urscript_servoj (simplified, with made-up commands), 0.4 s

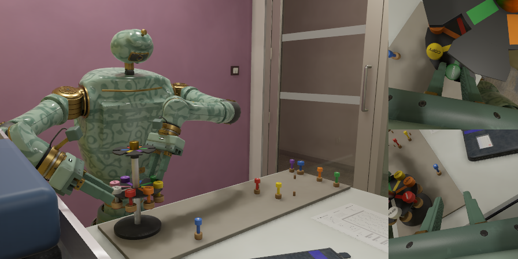R joints 81 49 -52 59 -92 93 -96, 657 -316 192, 27 76 -60, 94 -34 0, 36. L joints 94 9 -81 92 99 -82 -145, 514 -117 158, 15 -47 -87, -95 -33 1, 26. Torso joints 221. Base. Camera 1327 -560 458, -80 58 -18, 59 81 -1
right: servoj([1.4084, 0.8587, -0.9002, 1.0372, -1.6123, 1.6306, -1.6749])
right: rq_move(171)
left: servoj([1.6479, 0.1491, -1.4127, 1.6041, 1.7305, -1.4249, -2.5281])
left: rq_move(194)
set_torso([0.221])
set_base([0.000, 0.000, 0.0000])

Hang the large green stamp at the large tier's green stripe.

right: servoj([1.4087, 0.8581, -0.9006, 1.0360, -1.6123, 1.6311, -1.6757])
left: servoj([1.6353, 0.1389, -1.3936, 1.5467, 1.7615, -1.4259, -2.6493])
left: rq_move(198)
set_base([0.000, 0.000, 0.0001])
